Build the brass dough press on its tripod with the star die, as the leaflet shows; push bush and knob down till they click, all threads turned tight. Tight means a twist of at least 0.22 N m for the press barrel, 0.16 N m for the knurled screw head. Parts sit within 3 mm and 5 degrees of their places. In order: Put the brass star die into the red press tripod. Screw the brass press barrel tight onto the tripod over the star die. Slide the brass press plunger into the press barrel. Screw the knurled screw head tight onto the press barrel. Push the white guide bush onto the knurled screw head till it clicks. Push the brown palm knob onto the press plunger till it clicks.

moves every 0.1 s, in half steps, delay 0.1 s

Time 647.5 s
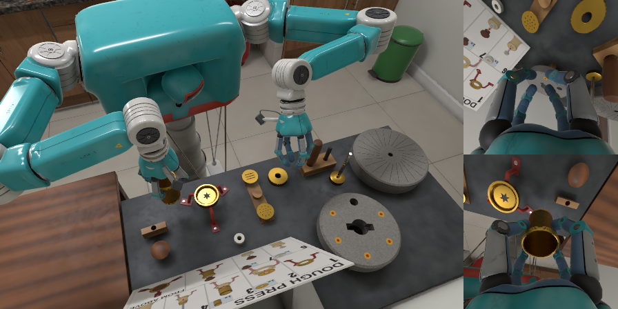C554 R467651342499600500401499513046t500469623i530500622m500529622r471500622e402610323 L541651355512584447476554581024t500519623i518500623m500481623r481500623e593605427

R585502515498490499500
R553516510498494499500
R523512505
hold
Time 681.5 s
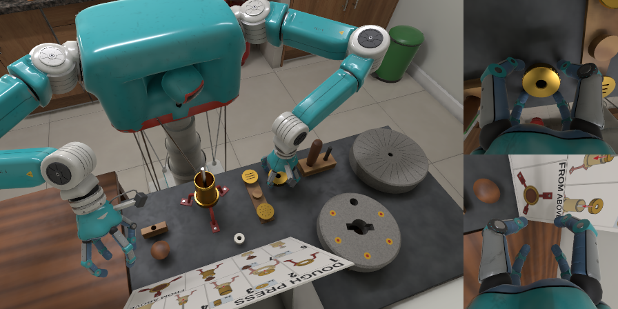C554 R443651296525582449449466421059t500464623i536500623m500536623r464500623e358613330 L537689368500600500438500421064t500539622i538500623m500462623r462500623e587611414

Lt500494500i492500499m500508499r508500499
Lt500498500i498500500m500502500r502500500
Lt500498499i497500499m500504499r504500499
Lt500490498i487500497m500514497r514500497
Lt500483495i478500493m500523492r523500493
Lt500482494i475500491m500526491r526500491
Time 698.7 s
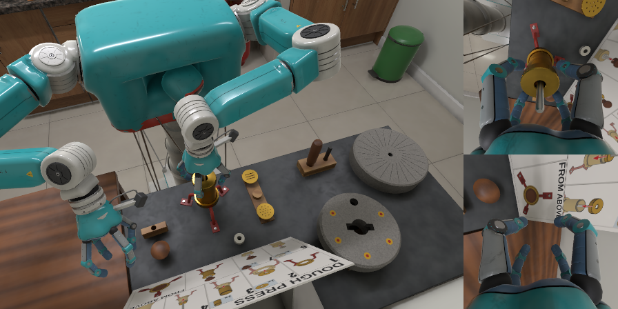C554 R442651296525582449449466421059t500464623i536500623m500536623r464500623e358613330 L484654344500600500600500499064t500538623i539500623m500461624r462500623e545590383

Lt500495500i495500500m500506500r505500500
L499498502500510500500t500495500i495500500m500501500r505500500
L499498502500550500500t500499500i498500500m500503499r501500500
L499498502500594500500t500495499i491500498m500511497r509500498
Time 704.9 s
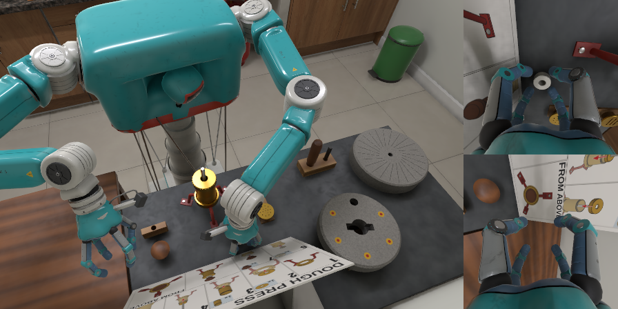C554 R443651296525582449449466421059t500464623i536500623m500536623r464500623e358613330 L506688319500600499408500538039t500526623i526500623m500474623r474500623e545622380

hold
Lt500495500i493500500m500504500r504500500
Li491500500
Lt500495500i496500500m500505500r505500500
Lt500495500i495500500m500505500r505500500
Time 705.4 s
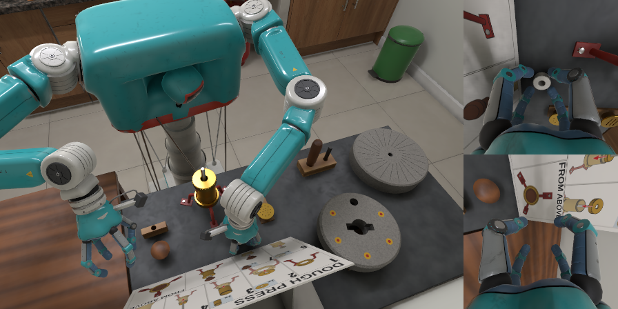C554 R443651296525582449449466421059t500464623i536500623m500536623r464500623e358613330 L506688319500600499408500538033t500523623i522500623m500476623r476500623e545622380

Lt500495500m500505500r505500500
Lm500505500r505500500
Lt500496498i493500497m500507497r507500497
Lt500491495i486500493m500514493r514500493
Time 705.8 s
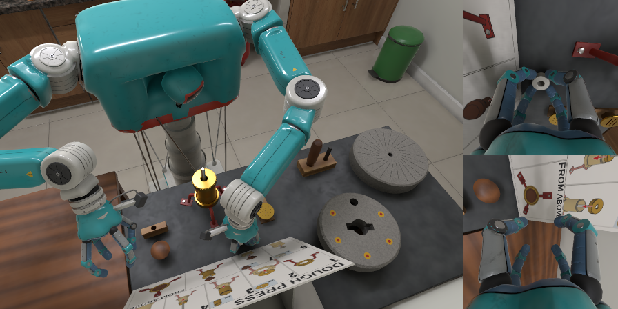C554 R443651296525582449449466421059t500464623i536500623m500536623r464500623e358613330 L506688319500600499408500538025t500519624i519500623m500480623r480500624e545622380

Lt500488493i482500490m500517490r517500490
Lr517500491
Lm500517491
Li483500491
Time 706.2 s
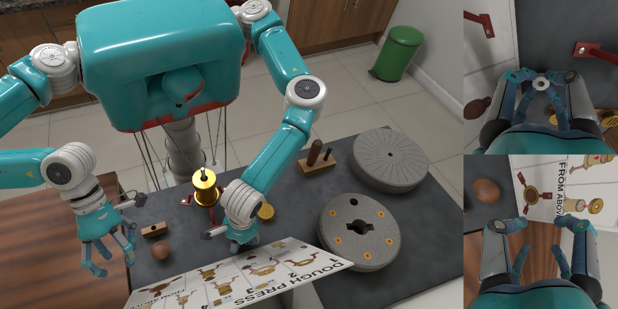C554 R443651296525582449449466421059t500464623i536500623m500536623r464500623e358613330 L506688319500600499408500538022t500517622i517500622m500482622r482500622e545622380

hold
L499490502
L499476502
L499452502
L498424503
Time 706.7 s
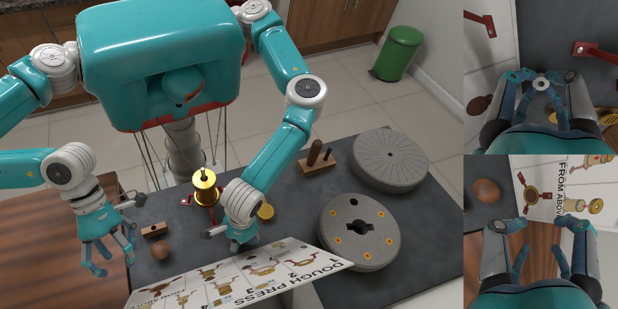C554 R443651296525582449449466421059t500464623i536500623m500536623r464500623e358613330 L506685319500600499408500538022t500517622i517500622m500482622r482500622e545619380

L495398508
L489382514
L481378523503500499500
L472382534
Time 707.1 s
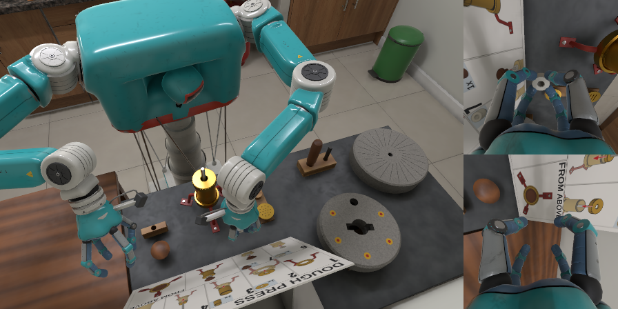C554 R443651296525582449449466421059t500464623i536500623m500536623r464500623e358613330 L504663321500600499408500538022t500517622i517500622m500482622r482500622e547607380

L462388545
L452398557
L443408566
L437420571
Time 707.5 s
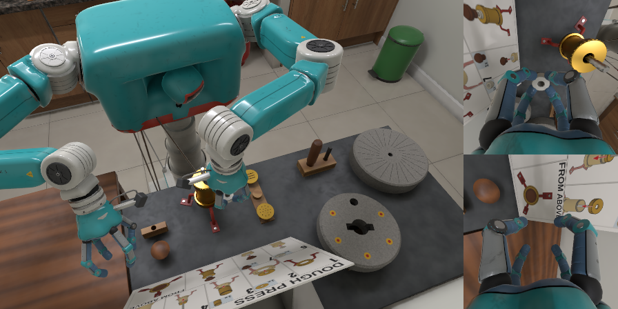C554 R443651296525582449449466421059t500464623i536500623m500536623r464500623e358613330 L496640331500600500408500538022t500517622i517500622m500482622r482500622e546594382

L444444567
L458474552
L474494531
L487500513
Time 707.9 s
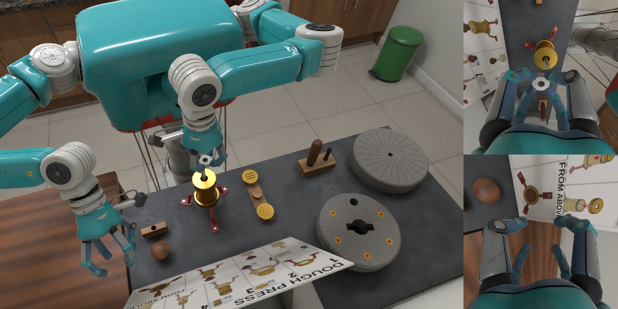C554 R442651296525582449449466421059t500464623i536500623m500536623r464500623e358613330 L485631343500600500408500538022t500517622i517500622m500482622r482500622e544589383

hold
hold
hold
L498518499
L497536498
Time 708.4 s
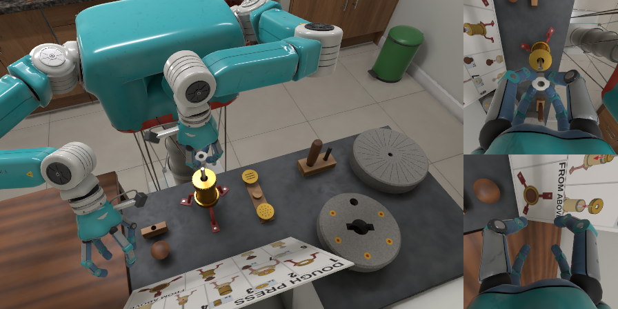C554 R442651296525582449449466421059t500464623i536500623m500536623r464500623e358613330 L484631344500600500408500538022t500517622i517500622m500482622r482500622e544590382

L497534501
L499522502
L499516502
L499514502
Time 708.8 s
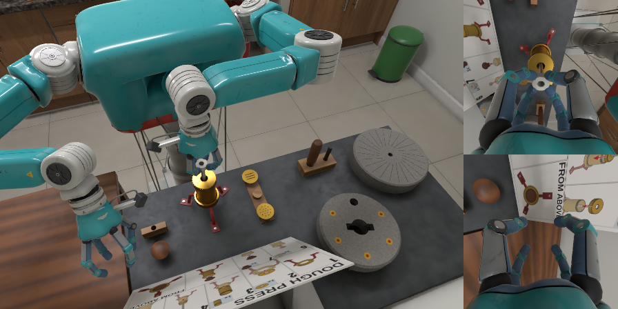C554 R443651296525582449449466421059t500464623i536500623m500536623r464500623e358613330 L484638344500600500408500538022t500517622i517500622m500482622r482500622e545593382

hold
hold
L501498503
hold
L500500500
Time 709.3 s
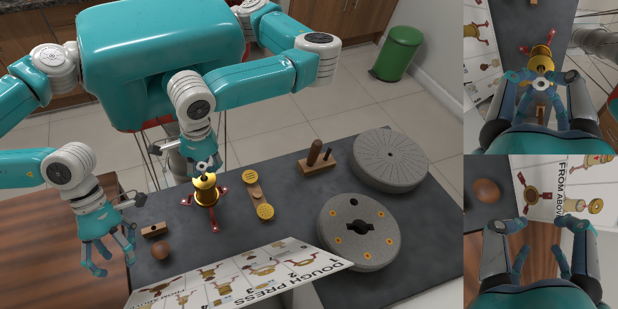C554 R442651296525582449449466421059t500464623i536500623m500536623r464500623e358613330 L484640344500600500408500538022t500517622i517500622m500482622r482500622e545594381

L499518502
L499538502t500491496i487501494m501512495r513501494
L499544502t500497498i495500498m500504498r505500498
L499540502t500501500i501500500m500499500r499500500
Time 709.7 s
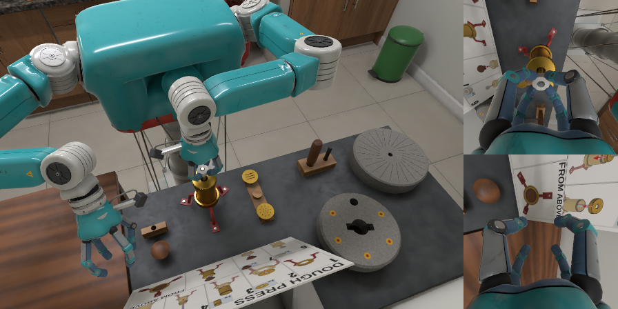C554 R443651296525582449449466421059t500464623i536500623m500536623r464500623e358613330 L484646343500600500408500538022t500517622i517500622m500482622r482500622e546598381

L499524502t500502500i502500500m500498500r498500500
L499506502t500503500i503500500m500497500r497500500
Lt500503500i503500500
L499494502r498500500
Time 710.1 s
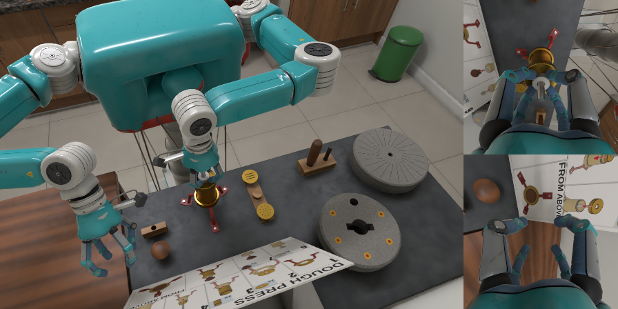C554 R443651296525582449449466421059t500464623i536500623m500536623r464500623e358613330 L484651344500600500408500538027t500520622i519500622m500480622r479500623e546600381

L499476502
L499460502t500501500i502500500m500499500
L499468502t500502500i502500500m500498500r499500500
hold
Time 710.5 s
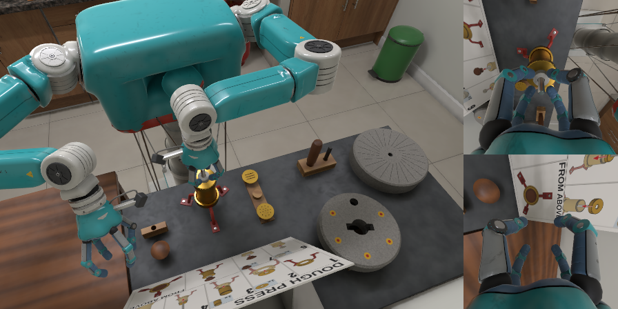C554 R443651296525582449449466421059t500464623i536500623m500536623r464500623e358613330 L484646344500600500408500538031t500522622i522500622m500478622r477500623e546598381

Li502500501m500498501
Lt500497501i497500501m500503501r503500501
Lr504500501
Lt500496500i495500500m500505500r504500500
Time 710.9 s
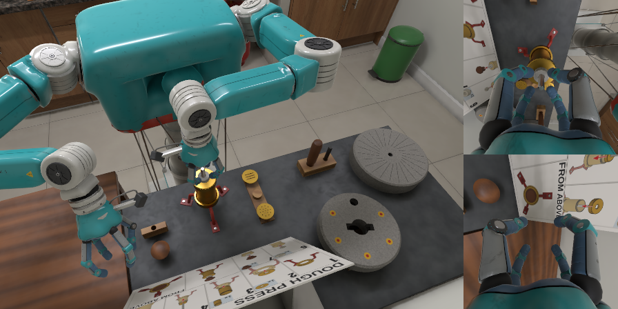C554 R442651296525582449449466421059t500464623i536500623m500536623r464500623e358613330 L484645343500600500408500538032t500522623i523500623m500477623r478500623e546597381

Lt500495500i494500500m500506500r506500500
Lt500498499i498500499m500502499r502500499
Lt500495498i493500497m500507497r507500497
Lt500497500i497500500m500503500r503500500
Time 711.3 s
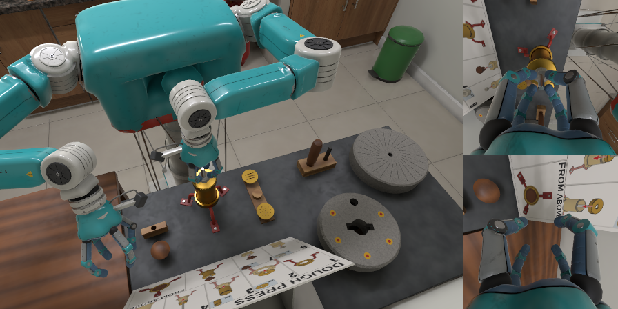C554 R442651296525582449449466421059t500464623i536500623m500536623r464500623e358613330 L484645343500600500408500538021t500517622i517500623m500483622r483500623e546597381

Lt500496499i494500498m500506498r506500498
Lt500493497i489500495m500511495r511500495
Lt500501501i501500501m500499501r499500501
Lt500498500i497500499m500503499r503500499
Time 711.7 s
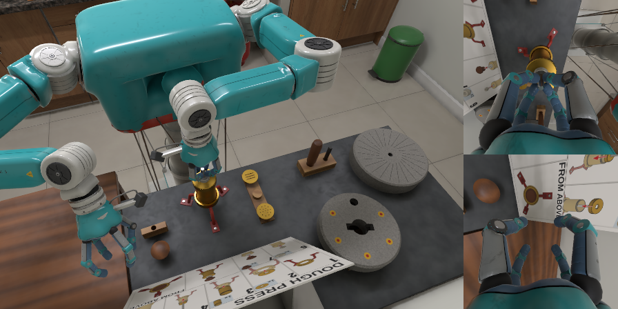C554 R443651296525582449449466421059t500464623i536500623m500536623r464500623e358613330 L484645344500600500408500538009t500512621i510500620m500490620r489500621e546597381

L499504502t500497499i495500498m500505498r506500497
L499514502t500502501i504500502m500497502r497500502
L499518502m500495503r495500503
L499520502t500505502i507500503m500493503r494500503
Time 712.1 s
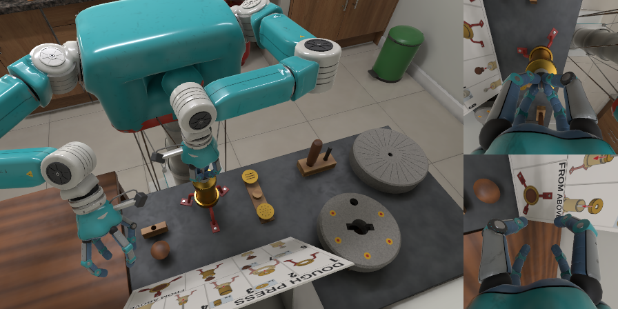C554 R443651296525582449449466421059t500464623i536500623m500536623r464500623e358613330 L484647344500600500408500538010t500512622i511500621m500489621r488500622e546598381

L499516502t500502501i504500501m500496501
L500522500
L500526500i504500502m500495502r496500502
L500530500i505500503r495500503
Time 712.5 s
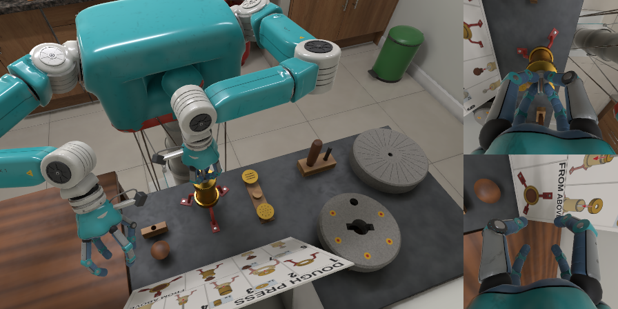C554 R442651296525582449449466421059t500464623i536500623m500536623r464500623e358613330 L484648344500600500408500538015t500516623i513500621m500487621r487500621e546599381

Lm500494503
Li506500504m500494504r495500504
L500520500m500493504r494500504
L500512500i507500504
L500504500m500492504r493500504
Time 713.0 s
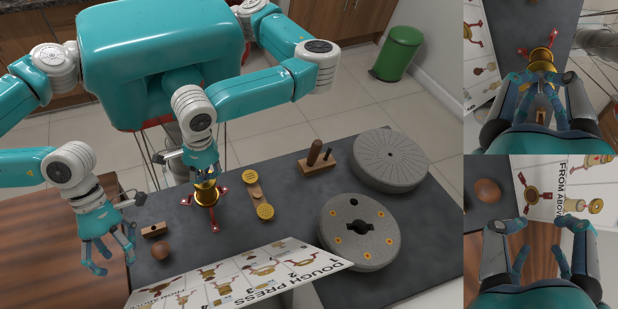C554 R442651296525582449449466421059t500464623i536500623m500536623r464500623e358613330 L484648344500600500408500538015t500516623i513500622m500487622r487500622e546599381

L499496502i508500504
L499496502i504500501m500491504r492500504
Li498500499m500495502
Li496500498m500502499
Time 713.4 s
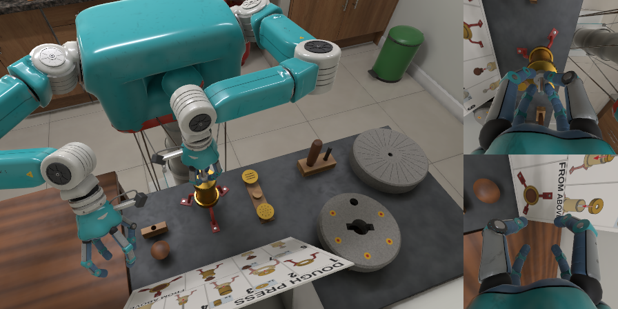C554 R442651296525582449449466421059t500464623i536500623m500536623r464500623e358613330 L484648343500600500408500538023t500516623i519500625m500480626r484500624e546598381

Lm500505498
Lr502500499
Lr505500498
Lt500503500i503500500m500498499r502500497
Lr500500498
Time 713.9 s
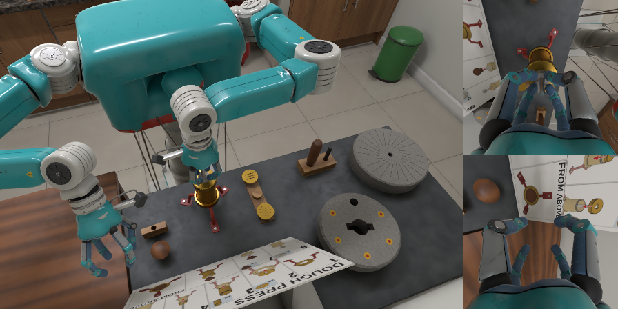C554 R442651296525582449449466421059t500464623i536500623m500536623r464500623e358613330 L484648344500600500408500538019t500516623i516500623m500484624r483500624e546599381

L500496500498498499500
hold
R506508509508500503500 L499482502
R520528524521500508500 L498454503500502500500
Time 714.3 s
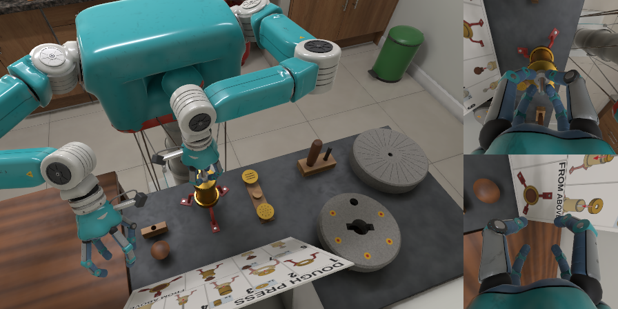C554 R443651296525583449449466421059t500464623i536500623m500536623r464500623e358613330 L484648343500600500407500537024t500519623i519500624m500482623r482500623e546598381

R537550539541500518500 L524446508492502502500
R550570555564498530500 L565458517475500506500
R554570557567498532500 L602484526460500508500
R546554547550500526500 L620510530447500505500
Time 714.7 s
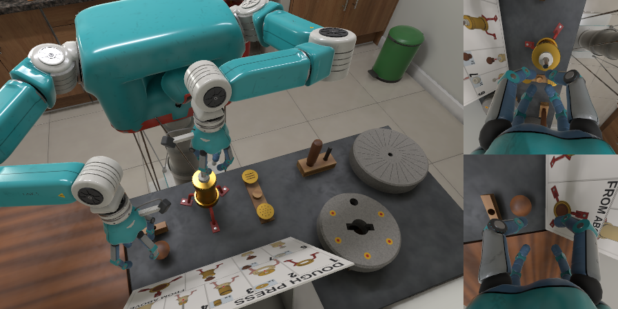C554 R452666307507599488454493412059t500464623i536500623m500536623r464500623e377619324 L496639346497598482408504538024t500519623i519500624m500481623r482500623e561594390

R525534532525500516500 L621528533443500497500
R507514516 L618534534447498490500
R500500504502500501500 L617534531462496486500
L615534527482496484500
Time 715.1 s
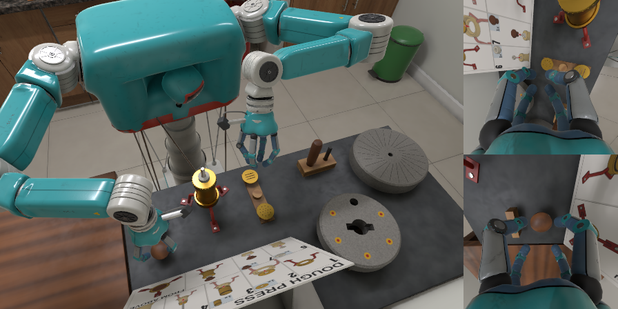C554 R455671311500600500454500411059t500464623i536500623m500536623r464500623e384622323 L523645351502585447408522532024t500519623i519500624m500481623r482500623e586600413

L601530523496496483500
L578522518501496487500
L549512512501498491500e513494536
L520504506e503494514
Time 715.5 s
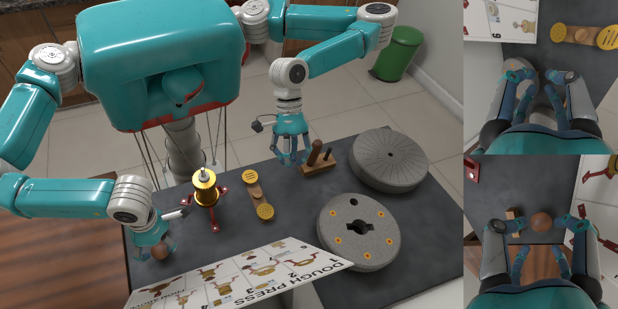C554 R455671311500600500454500411059t500464623i536500623m500536623r464500623e384621323 L541651355511583446410531529024t500519623i519500624m500481623r482500623e592601427

L503498502501500498500
hold
R500498500
R500508500
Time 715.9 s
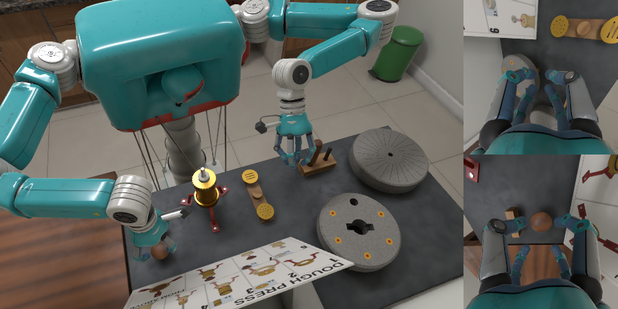C554 R455671311500600500454500411059t500464623i536500623m500536623r464500623e384621323 L541651355512584446410532530024t500519623i519500624m500481623r482500623e592601428

R497528501
R496544500
R496550500
R500544500
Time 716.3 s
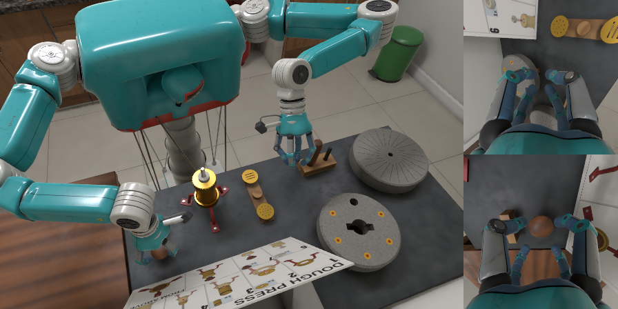C554 R455680311500600500454500411059t500464623i536500623m500536623r464500623e384626324 L541651355512584447410532529024t500519623i519500624m500481623r482500623e592601427

R499532502
R499518502
R499506502
hold
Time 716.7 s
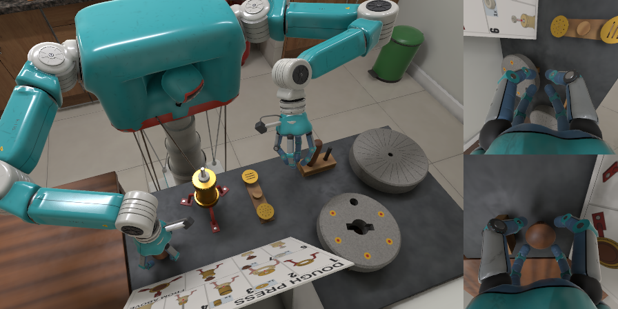C554 R455685311500600500454500411059t500464623i536500623m500536623r464500623e384629324 L541651355512584447410532529024t500519623i519500624m500481623r482500623e592601427

hold
Rt500508500i492500500m500492500r508500500
Rt500512500i488500500m500488500r512500500
Rt500504500i496500500m500496500r504500500
Rt500508497i487500496m500488496r513500496
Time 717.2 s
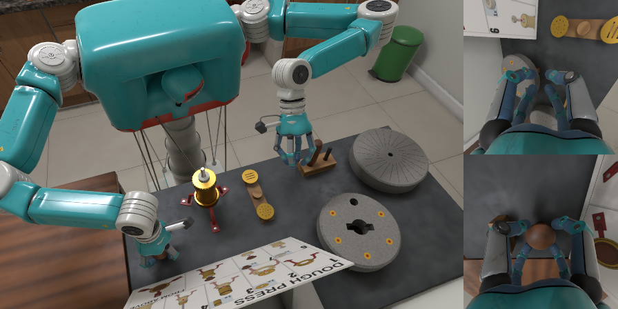C554 R455685311500600500454500411044t500472623i529500623m500529623r471500623e384628324 L541651355512584446410532529024t500519623i519500624m500481623r482500623e592601427

Rt500518492i474500488m500473488r526500488
Rt500527485i462500477m500462477r538500476
Rt500527485i463500477m500463477r537500476
Rt500526486r537500477
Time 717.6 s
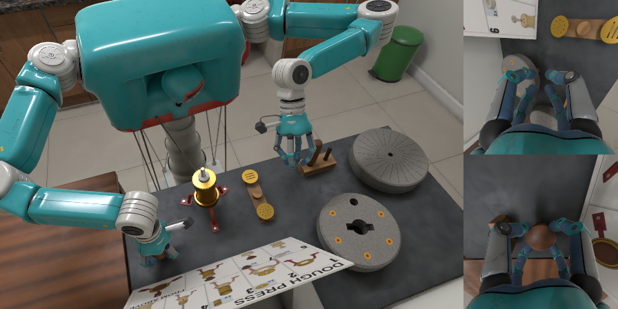C554 R455685311500600500454500411039t500474622i526500622m500527622r474500622e384628324 L541651355512584447410532529024t500519623i519500624m500481623r482500623e592601427

hold
hold
R499482502
R501462503
R503430507
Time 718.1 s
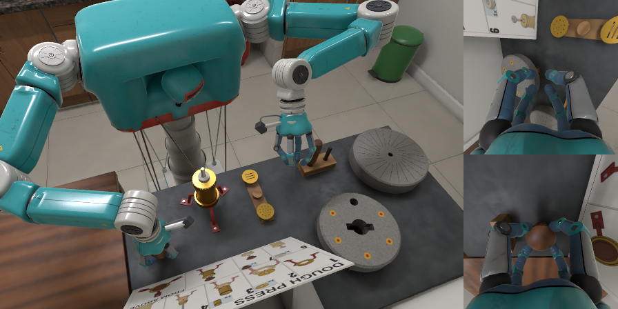C554 R455681311500600500454500411039t500474622i526500622m500527622r474500622e384627324 L541651355512584447410532529024t500519623i519500624m500481623r482500623e592601427

R509404513e507450493
R518386523e514438492
R529380537
R541384551
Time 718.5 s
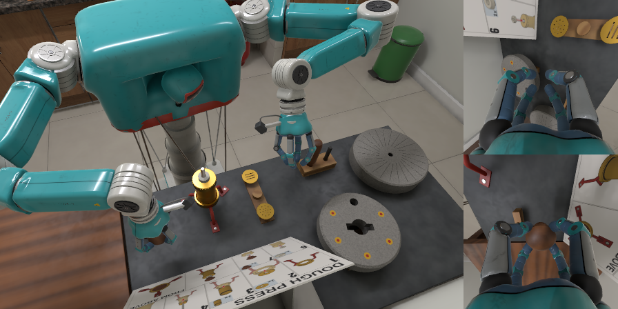C554 R458662314500600500454500411039t500474622i526500622m500527622r474500622e386618323 L541651355512584447410532529024t500519623i519500624m500481623r482500623e592601427

R548392563e551426501
R555400570e556414509
R561408576e565412517
R565418581e571428523
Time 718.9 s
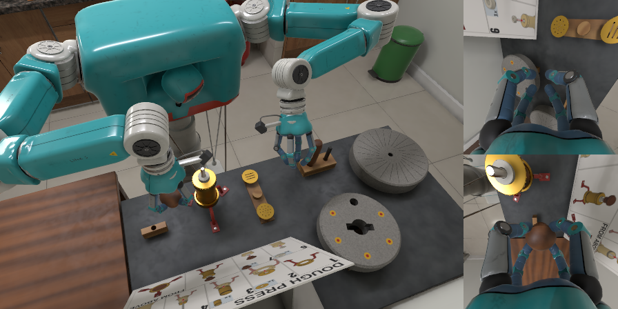C554 R471637330500600500454500411039t500474622i526500622m500527622r474500622e400597324 L541651355512584446410532529024t500519623i519500624m500481623r482500623e592601427

R563426580e569432529
R551452565e556446528
R535478546e538472519
R517496525e518490509
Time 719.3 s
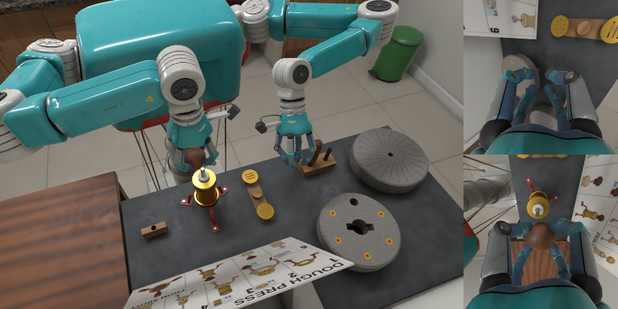C554 R482627343500600500454499411039t500474622i526500622m500527622r474500622e413586330 L541651355512584446410532529024t500519623i519500624m500481623r482500623e592601427

R505498508501500498500e503498502
hold
hold
hold
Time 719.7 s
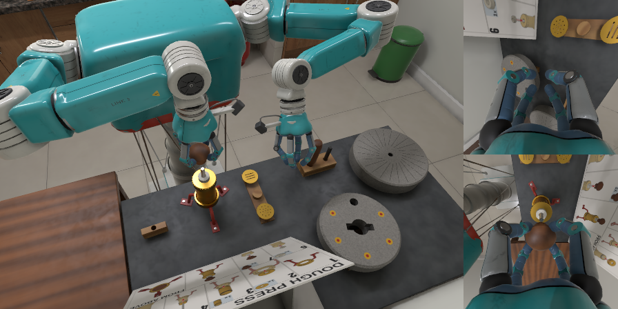C554 R483627344500600500454500411039t500474622i526500622m500527622r474500622e413586330 L541651355512584447410532529024t500519623i519500624m500481623r482500623e592601427

hold
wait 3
R500520500
R503538499
R502538501
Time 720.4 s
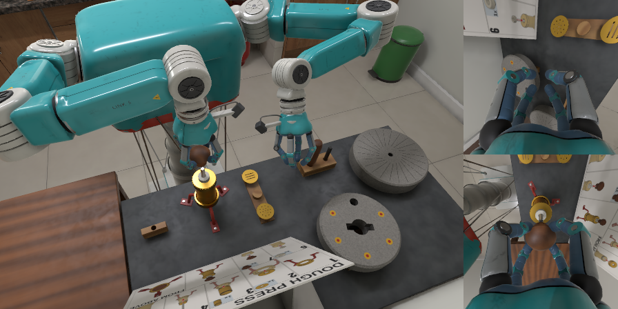C554 R483631344500600500454500411039t500474622i526500622m500527622r474500622e413588329 L541651355512584446410532529024t500519623i519500624m500481623r482500623e592601427

R502526501
R501518503
R499514502
R499508502
